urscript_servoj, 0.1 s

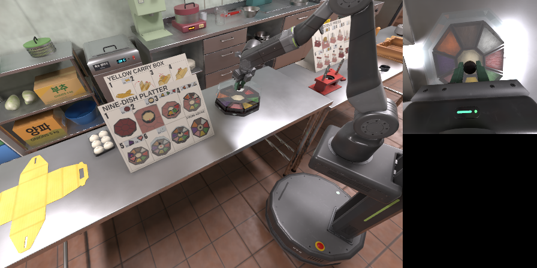R joints -7 38 85 -12 42 37, 634 -22 104, 27 -11 -96, -37 -93 0, 29. Torso joints 421. Base. Camera 208 771 670, 47 -50 -72, -78 -63 -7
servoj([-0.1291, 0.6715, 1.4871, -0.2144, 0.7320, 0.6464])
rq_move(188)
set_torso([0.421])
set_base([0.000, 0.000, 0.0000])

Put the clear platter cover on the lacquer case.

servoj([-0.1309, 0.6801, 1.4863, -0.2157, 0.7224, 0.6503])
rq_move(255)
set_base([0.000, 0.000, -0.0001])
